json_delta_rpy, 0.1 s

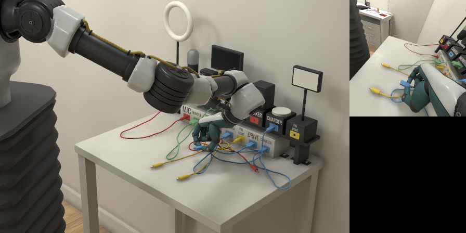R 292 -512 54, -25 22 -94, 67 74 -1, 1, tips 18 35 105, 19 57 107, 7 45 62, -11 43 55, -23 42 51. Base. Camera -1128 -805 809, 88 23 -41, 26 -97 1

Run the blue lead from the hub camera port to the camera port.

{"arm": {"position": {"x": 13.2, "y": 6.7, "z": 4.9}, "rotation": {"roll": 0.2, "pitch": 0.1, "yaw": -3.5}, "grip": 0.00}}
